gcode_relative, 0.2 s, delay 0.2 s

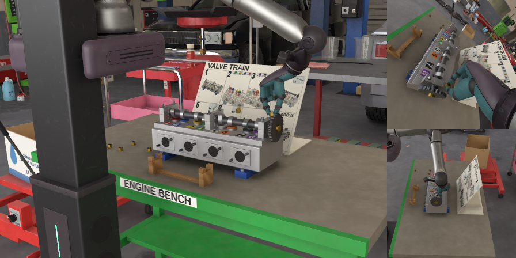R 466 -222 177, -1 0 -100, 12 99 0, 2, tips 15 34 124, 16 58 125, 6 44 63, -10 42 57, -22 41 51. Base. Camera -735 -825 499, 77 57 -27, 59 -81 -3

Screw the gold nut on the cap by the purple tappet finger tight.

G91 G1 X0.7 Y0.7 Z-0.7 A0.1 B0.3 C-24.1 S0.0
